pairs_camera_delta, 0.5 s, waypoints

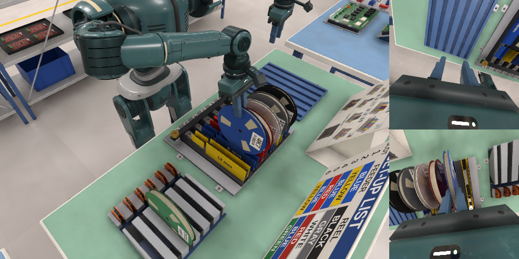R 131 -53 757, 17 76 63, -69 55 -47, 11. L 315 -361 1027, 1 65 76, -60 61 -52, 40. Base. Camera 757, 1 -65 -76

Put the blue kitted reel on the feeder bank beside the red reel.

R: position x=-1 y=+33 z=+38 rotation rx=-0.7 ry=+0.1 rz=+0.3 grip=-11 | L: position x=+0 y=-1 z=+0
